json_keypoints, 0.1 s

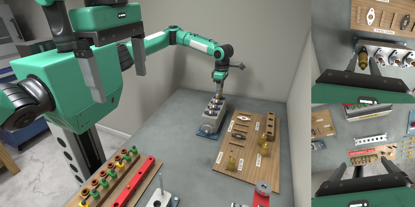R 465 -186 474, 0 0 -100, 0 -100 0, 110. L 521 475 148, 0 0 -100, -7 -100 0, 37. Base. Camera 674 -411 592, -47 73 -50, 87 49 -9
{"right": {"points": [465.0, -186.3, 594.3, 464.7, -121.3, 474.3, 464.7, -251.3, 474.3]}, "left": {"points": [521.5, 475.0, 267.8, 519.4, 446.8, 147.7, 523.4, 504.0, 147.9]}, "base": [0.0, 0.0, 0.000]}

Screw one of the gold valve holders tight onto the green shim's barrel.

{"right": {"points": [464.6, -186.2, 594.5, 464.5, -121.1, 474.6, 464.5, -251.1, 474.5]}, "left": {"points": [521.3, 475.2, 267.3, 532.5, 449.4, 147.2, 509.3, 501.3, 147.4]}, "base": [0.2, -0.2, 0.000]}
